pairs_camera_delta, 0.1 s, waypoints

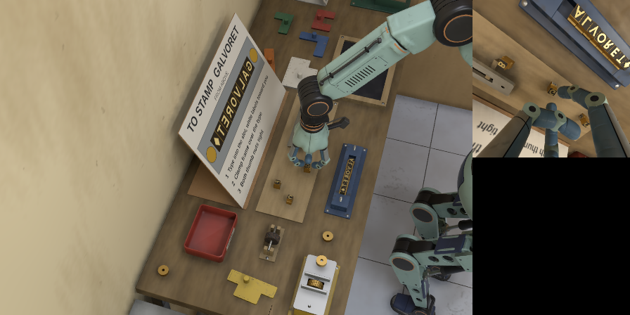R 189 6 1670, 3 58 82, -18 81 -56, 29, tips 0 29 103, 17 10 146, -16 10 147. Base. Camera 1422, -2 -58 -81

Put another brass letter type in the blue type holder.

position x=+1 y=+6 z=+20 rotation rx=-0.1 ry=+0.2 rz=+0.3 grip=+1 thumb thumb_x=+0 thumb_y=+0 thumb_z=+0 index index_x=+0 index_y=+0 index_z=+0 middle middle_x=+0 middle_y=+0 middle_z=+0
